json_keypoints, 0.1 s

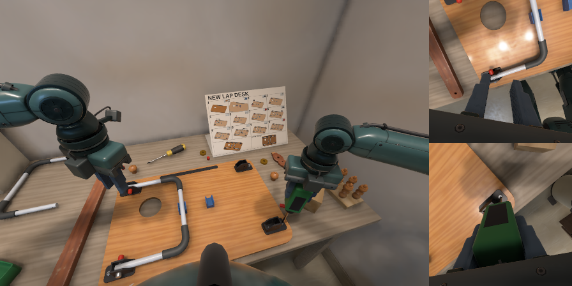R 375 -229 187, 0 0 -100, -26 -97 0, 42. L 345 226 274, -1 0 -100, -32 -95 1, 28. Base. Head 0 40. Camera 114 0 593, 77 0 -64, 0 -100 0
{"right": {"points": [375.4, -229.5, 307.5, 382.8, -199.1, 187.6, 366.9, -258.8, 187.4]}, "left": {"points": [346.1, 226.4, 393.6, 337.5, 202.9, 273.8, 353.0, 248.8, 273.5]}, "base": [0.0, 0.0, 0.000], "head": [0.000, 0.699]}

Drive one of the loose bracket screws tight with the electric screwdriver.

{"right": {"points": [375.3, -230.0, 303.0, 380.6, -204.6, 183.0, 367.2, -254.6, 183.0]}, "left": {"points": [346.6, 226.3, 393.7, 338.0, 202.9, 273.8, 353.5, 248.8, 273.5]}, "base": [0.0, 0.1, 0.000]}
